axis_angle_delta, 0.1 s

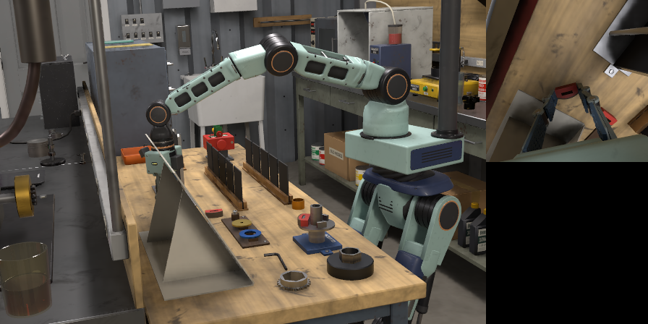R 665 -159 865, -2 3 -100, -83 -56 0, 47. Base. Camera 1286 1398 1419, -47 -85 -24, -87 49 -5

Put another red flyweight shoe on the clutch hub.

position: -0.1 -0.1 0.5; rotation: -0.76 -0.63 -0.16 0.1; gripper: 3.7
base: 0.0 0.0 0.0
